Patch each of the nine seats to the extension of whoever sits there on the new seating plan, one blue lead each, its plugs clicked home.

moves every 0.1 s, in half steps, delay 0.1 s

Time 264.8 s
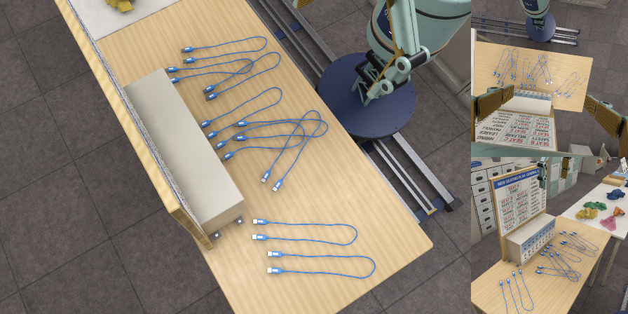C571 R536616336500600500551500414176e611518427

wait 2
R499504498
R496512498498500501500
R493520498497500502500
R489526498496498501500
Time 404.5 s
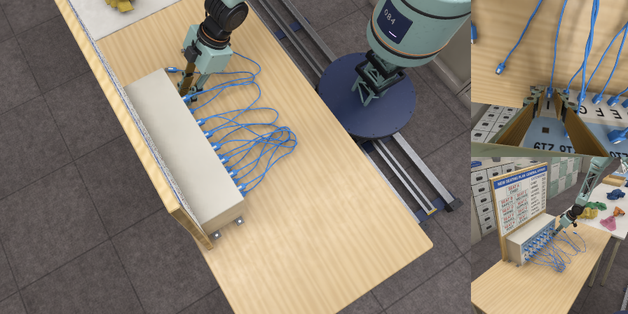C571 R453756393457586474552500414026e528572430

R505480506
R508462514500502500500
R502460533500510500500
R494474552500520500500
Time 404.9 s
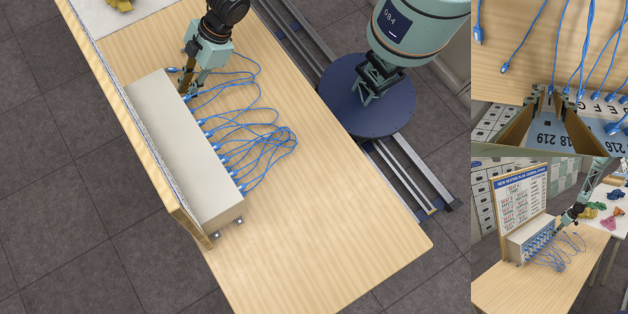C571 R454749397456586475549500413026e531566433

R485494564500530497500
R481508567502536499500
R476516568502538499500
R477518570503540500500
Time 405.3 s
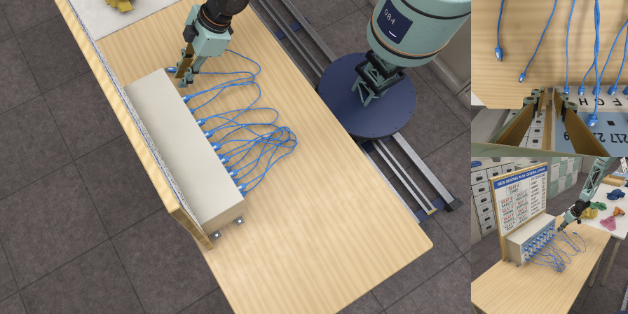C571 R450750411452587485527499404026e530566436

R476518568503540500500
R477522565503538500500
R475526559503532500500
R476528548504526502500
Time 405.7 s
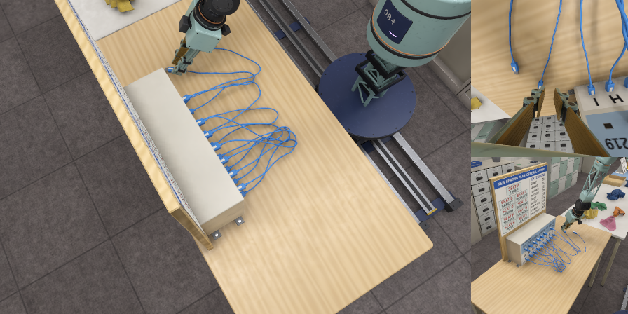C571 R445754424451587497502498400026e527570438

R480528527504516502500
R486524511504508502500
R490516503
R496510501
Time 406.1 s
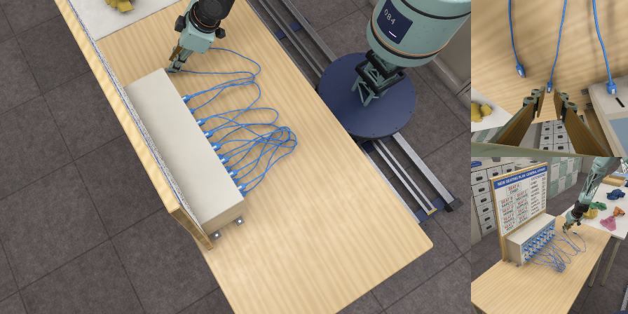C571 R442758428450587503494500400026e523575438

hold
R500500500500500500500
hold
R500500500
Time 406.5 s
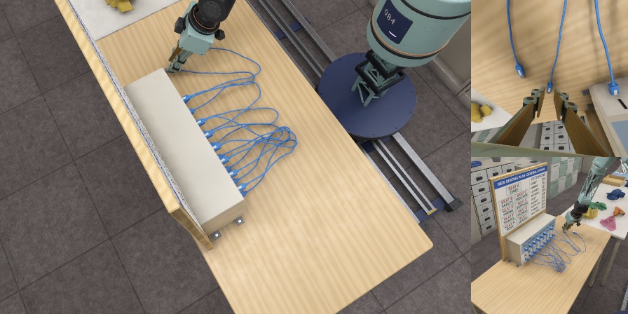C571 R442759428450587503494500400026e523575438

R500504500
R498514501
R498526501
R496530501
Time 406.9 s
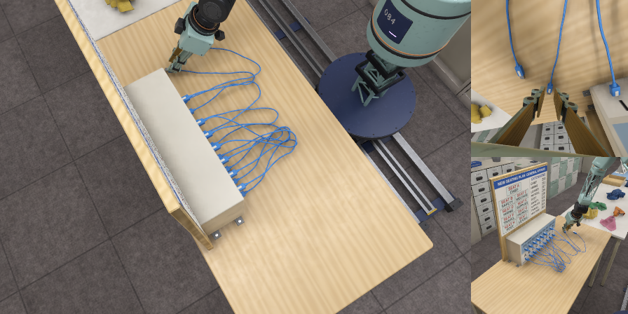C571 R441762428450587503494500400026e522577437

R497522500
R498514501
hold
R498502501
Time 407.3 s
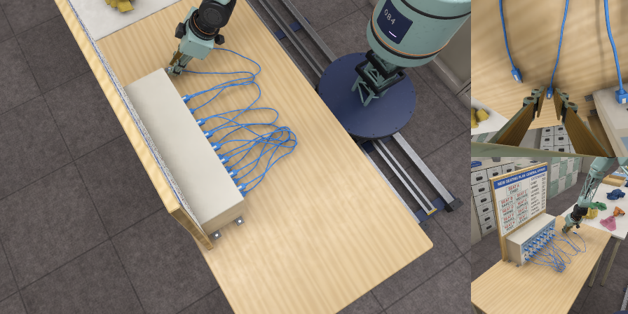C571 R441765428450587503494500400026e520580437

R499500498500502500500
R499500498500502500474
hold
hold
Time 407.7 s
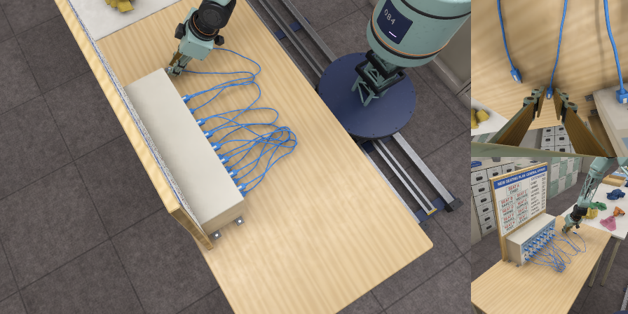C571 R441765428450587503493500400016e520580437

hold
hold
hold
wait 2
R504476495500496500500
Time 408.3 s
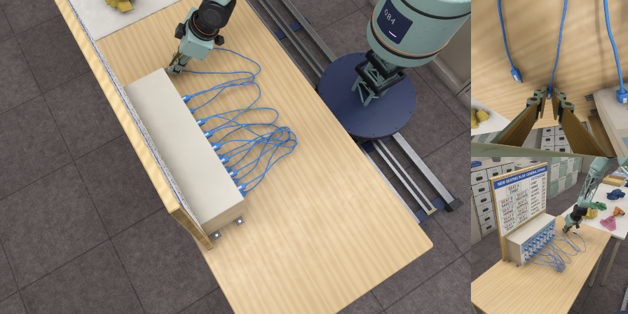C571 R441765428450587503493500400015e520580437

R509452486500492500500
R522434466500480500500
R530434450500468500500
R534440442499462498500
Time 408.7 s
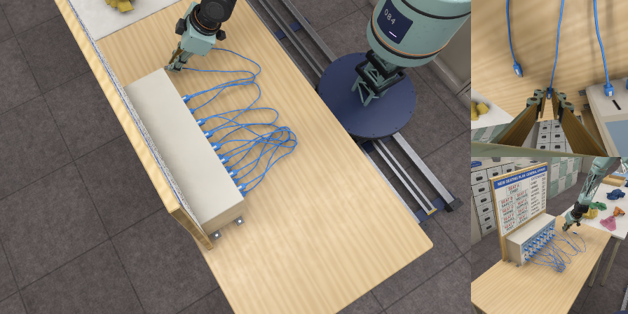C571 R444755423449586499504501400015e527570437

R534446442498460497500
R527456447498462497500
R528458451498466497500
R528458451496468498500
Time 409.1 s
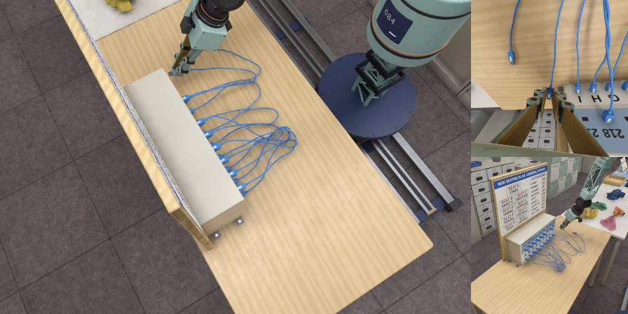C571 R450744412452586486530501405015e534561438

R530458450499470498500
R530456450499472498500
R528460451499480498500
R526468458498488497500
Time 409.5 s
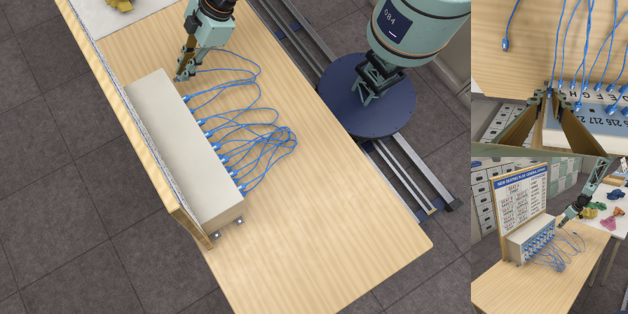C571 R456735402455586477548501412015e541554438

R513488470
R498504481497498500500
R492514489
R494508495
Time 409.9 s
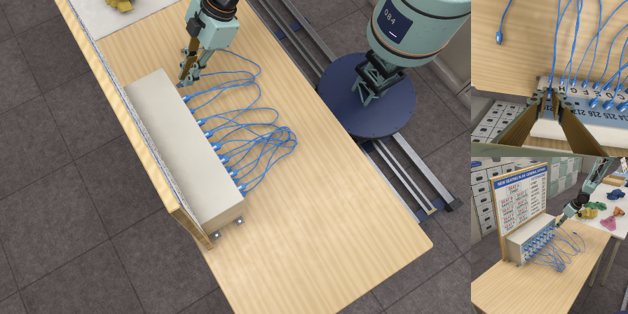C571 R458733396457587475551500414015e542554436

R497500500
hold
hold
R500500500
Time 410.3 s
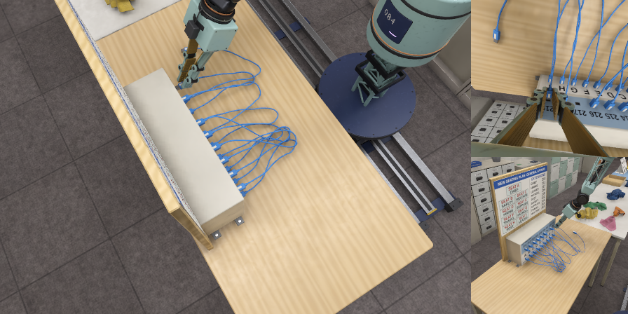C571 R457733396457587474551500414015e542554436

hold
R496500498
R495500496
R491500494
R487500492
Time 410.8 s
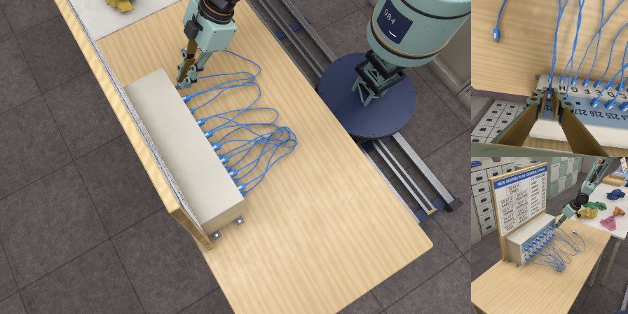C571 R456733395457587474551500414015e541555436

R486500491
R483500490
R479500488
R478500487
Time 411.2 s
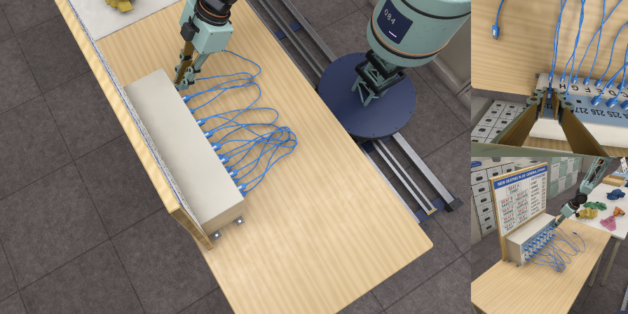C571 R454733394458587475551500414015e541555435

R478500487
hold
hold
R493500498
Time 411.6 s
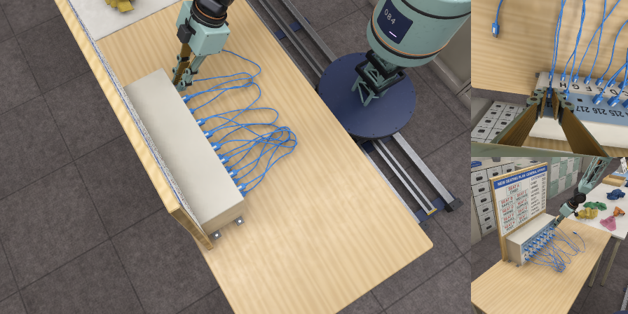C571 R453733393458587475551500414015e541556434

R498500501498500504511
hold
R500498500
hold
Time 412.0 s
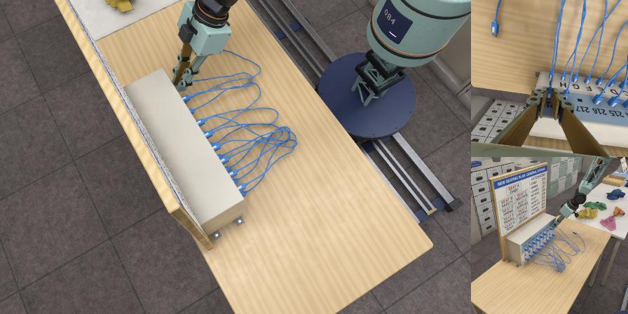C571 R453733393457586474551500414024e541556434

R504496502
R510480507
R521458514
R532444526500504500500
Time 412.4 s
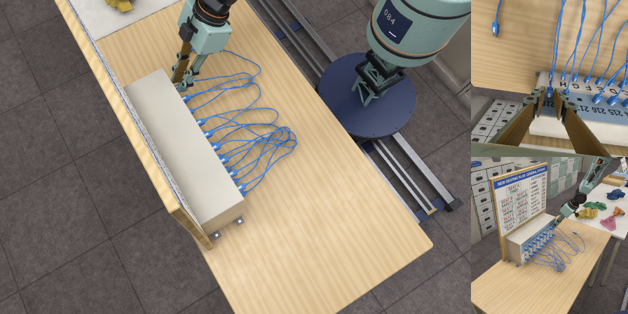C571 R454730394457586474551500414026e544552436

R531448534502506499500
R520478550500508497500
R508512564500512497500
R497546580499514498500
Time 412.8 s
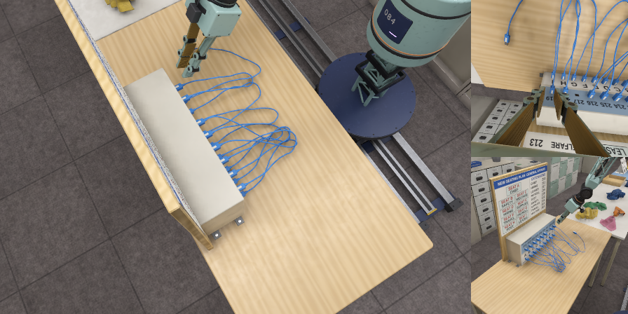C571 R459722403456586476547500412026e549546442

R492560589500518500500
R488566597502520499500
R488566597503520500500
R489566598503520500500
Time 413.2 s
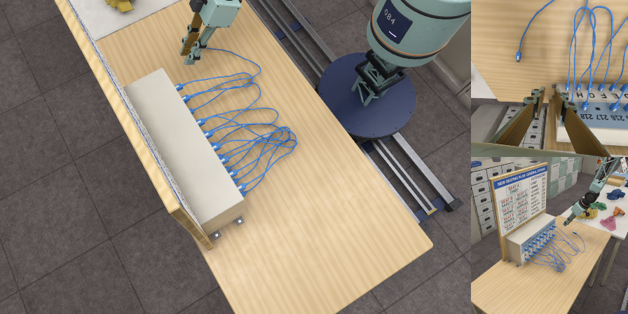C571 R458735421454587481535499407026e539553449

R489566598503520500500
R489562591503518500500
R489556581503516500500
R493550563503514500500
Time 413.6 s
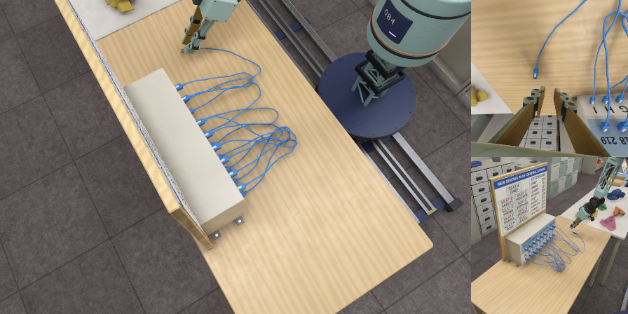C571 R456748441452587487524499403026e528563458

R494546545503510500500
R496536525
R498528511
R500518503501502502500
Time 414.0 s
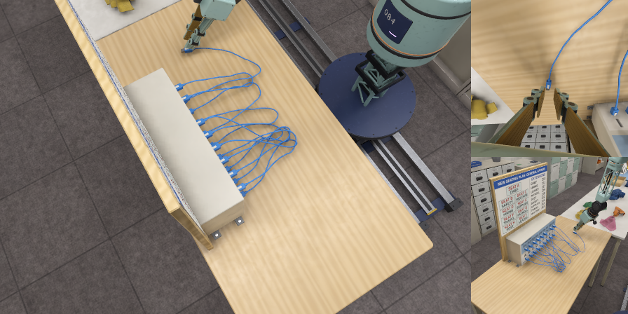C571 R455757449451587490519499402026e522569461

R500510503
hold
R500502500
hold
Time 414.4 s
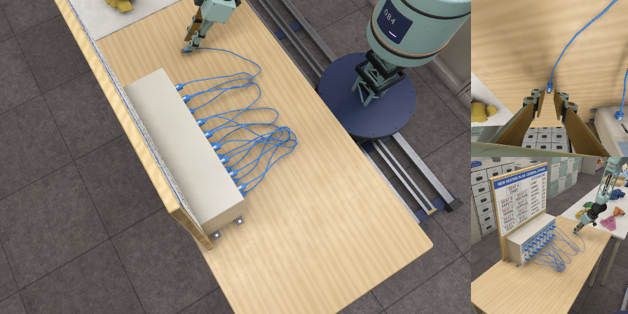C571 R455759450451586491518500402026e521571461

hold
R500514500
R498526501
R496530501
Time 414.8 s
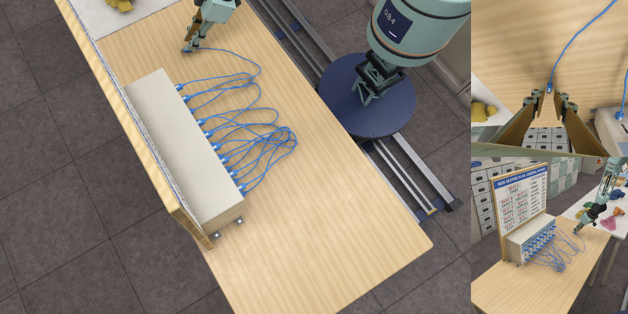C571 R455761450451587491518500402026e520573460

R497520500
R500512500
R500508500
hold
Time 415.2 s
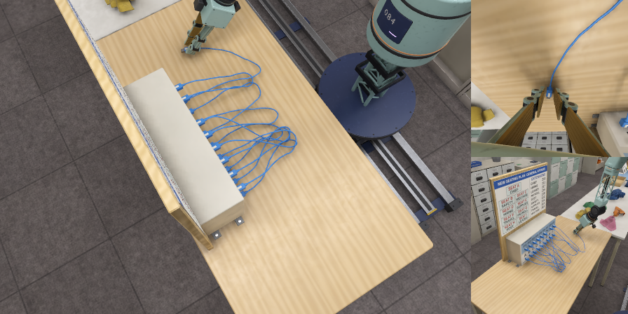C571 R454765450451587491518500402026e518576460

hold
R500500500500500500474
hold
hold
hold
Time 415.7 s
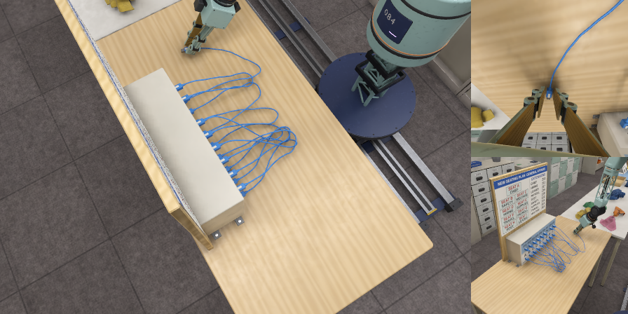C571 R454765450451586491518500402016e518576460

hold
hold
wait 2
R500476500
R500448500500498500500
